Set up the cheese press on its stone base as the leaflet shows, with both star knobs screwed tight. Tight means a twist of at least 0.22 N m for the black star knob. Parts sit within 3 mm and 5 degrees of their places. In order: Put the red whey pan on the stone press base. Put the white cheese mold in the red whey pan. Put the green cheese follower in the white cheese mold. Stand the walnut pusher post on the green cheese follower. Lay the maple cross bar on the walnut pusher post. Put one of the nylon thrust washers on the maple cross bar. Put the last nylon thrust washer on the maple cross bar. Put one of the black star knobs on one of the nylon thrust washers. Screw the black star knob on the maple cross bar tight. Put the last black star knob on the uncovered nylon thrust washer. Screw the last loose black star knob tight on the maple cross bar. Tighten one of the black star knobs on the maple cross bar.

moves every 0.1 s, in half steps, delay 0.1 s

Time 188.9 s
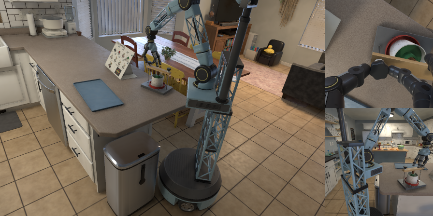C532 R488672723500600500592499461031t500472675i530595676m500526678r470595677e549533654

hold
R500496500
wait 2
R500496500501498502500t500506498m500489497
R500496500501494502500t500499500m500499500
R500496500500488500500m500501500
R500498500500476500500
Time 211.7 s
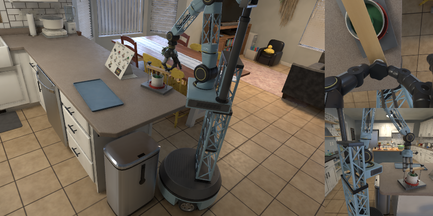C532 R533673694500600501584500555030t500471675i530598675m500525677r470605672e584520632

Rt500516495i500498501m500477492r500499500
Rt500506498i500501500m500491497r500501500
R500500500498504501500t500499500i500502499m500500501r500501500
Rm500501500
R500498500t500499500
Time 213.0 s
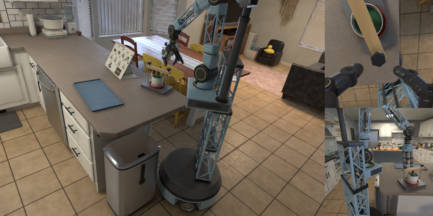C532 R533661694499600501585500553058t500457676i530613666m500539678r470615666e593519622

R525444470r500507494
R519462477i500503497e530504457
R510482487r500502498
hold
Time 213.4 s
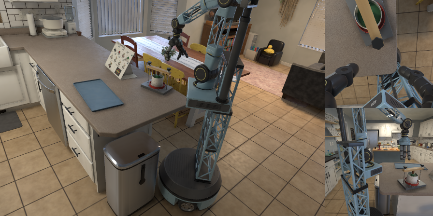C532 R539646687499600501584500554079t500448676i530622660m500550678r470624658e604520610

Ri500504496
R501500502
hold
hold
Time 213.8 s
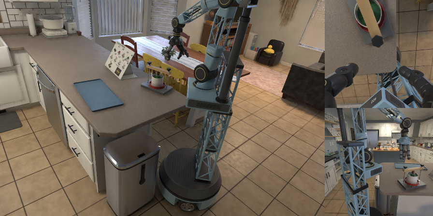C532 R539645687500600500584500554079t500448676i530622659m500550678r470624657e605520609

hold
hold
hold
hold
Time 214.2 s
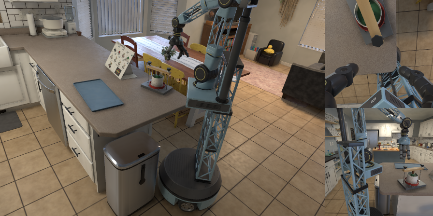C532 R539645687500600500584500554079t500448676i530622659m500550678r470624657e605520609

hold
hold
hold
hold
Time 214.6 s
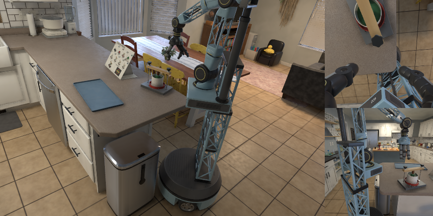C532 R539645687500600500584500554079t500448676i530622659m500550678r470624657e605520609

done
